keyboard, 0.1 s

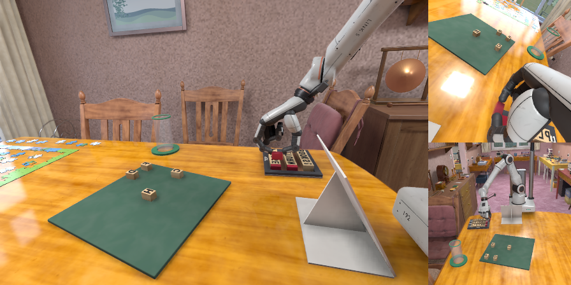R 198 287 640, 0 98 -20, -95 7 32, 15, tips 25 40 155, 25 90 157, 9 63 89, -14 60 80, -31 60 72. Base. Camera 376, -1 35 94, 100 4 0

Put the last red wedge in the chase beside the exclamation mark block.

> d27 f2 w3 q2 x15
